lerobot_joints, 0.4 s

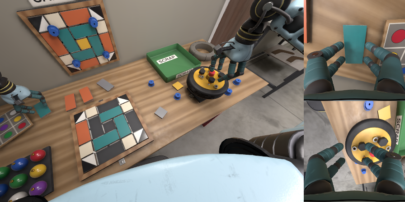R joints 97 86 -76 118 -79 107 -146, 374 -368 220, 1 0 -100, 100 1 1, 42, tips 19 -29 131, 19 29 131, -19 29 131, -19 -29 131. L joints 79 58 -85 56 87 -83 -57, 540 491 42, 0 0 -100, -57 82 0, 42, tips 18 29 131, 19 -29 131, -19 -29 131, -19 29 131. Torso joints 692. Base. Head -14 57. Camera 121 -17 529, 52 -13 -84, -25 -97 0
{"right_j1.pos": 96.9, "right_j2.pos": 85.9, "right_j3.pos": -76.2, "right_j4.pos": 118.3, "right_j5.pos": -79.5, "right_j6.pos": 107.4, "right_j7.pos": -146.3, "right_grip.pos": 38, "right_thumb_x.pos": 18.6, "right_thumb_y.pos": -29.5, "right_thumb_z.pos": 130.7, "right_index_x.pos": 18.6, "right_index_y.pos": 29.0, "right_index_z.pos": 130.8, "right_middle_x.pos": -18.6, "right_middle_y.pos": 28.9, "right_middle_z.pos": 130.9, "right_ring_x.pos": -18.6, "right_ring_y.pos": -29.4, "right_ring_z.pos": 130.6, "left_j1.pos": 78.8, "left_j2.pos": 57.6, "left_j3.pos": -84.6, "left_j4.pos": 55.7, "left_j5.pos": 87.5, "left_j6.pos": -83.3, "left_j7.pos": -57.4, "left_grip.pos": 38, "left_thumb_x.pos": 18.5, "left_thumb_y.pos": 29.3, "left_thumb_z.pos": 130.8, "left_index_x.pos": 18.6, "left_index_y.pos": -28.9, "left_index_z.pos": 130.6, "left_middle_x.pos": -18.6, "left_middle_y.pos": -28.9, "left_middle_z.pos": 130.8, "left_ring_x.pos": -18.6, "left_ring_y.pos": 29.0, "left_ring_z.pos": 130.9, "t1.pos": 692.3, "forward.pos": 0.0, "left.pos": 0.0, "turn_left.pos": 0.0, "pan.pos": -14.2, "tilt.pos": 57.3}

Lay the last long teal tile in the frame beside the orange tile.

{"right_j1.pos": 96.9, "right_j2.pos": 85.8, "right_j3.pos": -76.2, "right_j4.pos": 118.3, "right_j5.pos": -79.5, "right_j6.pos": 107.4, "right_j7.pos": -146.3, "right_grip.pos": 38, "right_thumb_x.pos": 18.6, "right_thumb_y.pos": -29.9, "right_thumb_z.pos": 130.7, "right_index_x.pos": 18.6, "right_index_y.pos": 28.8, "right_index_z.pos": 130.8, "right_middle_x.pos": -18.6, "right_middle_y.pos": 28.7, "right_middle_z.pos": 130.9, "right_ring_x.pos": -18.6, "right_ring_y.pos": -30.2, "right_ring_z.pos": 130.6, "left_j1.pos": 76.2, "left_j2.pos": 56.8, "left_j3.pos": -84.4, "left_j4.pos": 54.3, "left_j5.pos": 87.7, "left_j6.pos": -80.4, "left_j7.pos": -59.0, "left_grip.pos": 30, "left_thumb_x.pos": 18.5, "left_thumb_y.pos": 24.3, "left_thumb_z.pos": 130.9, "left_index_x.pos": 18.6, "left_index_y.pos": -24.9, "left_index_z.pos": 130.6, "left_middle_x.pos": -18.6, "left_middle_y.pos": -23.5, "left_middle_z.pos": 130.8, "left_ring_x.pos": -18.6, "left_ring_y.pos": 24.0, "left_ring_z.pos": 130.9, "t1.pos": 692.3, "forward.pos": -0.2, "left.pos": 0.0, "turn_left.pos": 0.0, "pan.pos": -14.1, "tilt.pos": 57.3}
